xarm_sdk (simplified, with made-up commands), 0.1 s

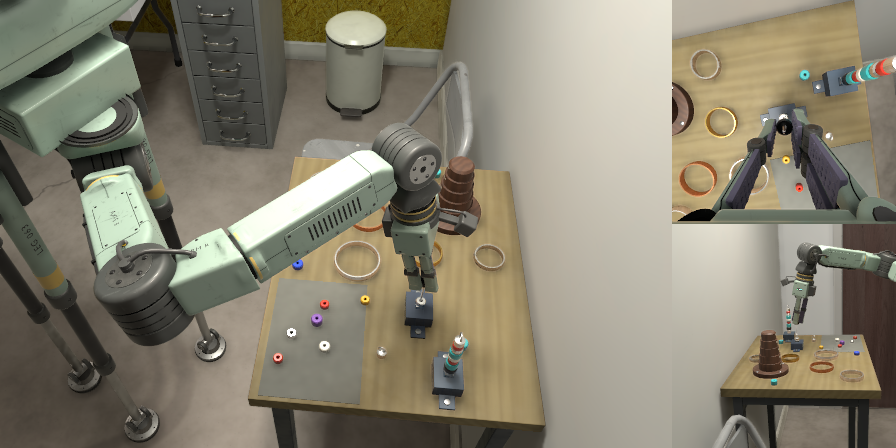R 747 137 116, 22 6 -97, 27 -96 0, 19. Base. Camera 911 -391 875, -34 54 -77, 84 54 1
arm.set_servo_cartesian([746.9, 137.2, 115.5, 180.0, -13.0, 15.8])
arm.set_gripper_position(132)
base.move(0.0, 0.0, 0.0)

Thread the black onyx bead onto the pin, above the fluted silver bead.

arm.set_servo_cartesian([746.3, 138.0, 82.5, 180.0, -13.0, 15.8])
arm.set_gripper_position(110)
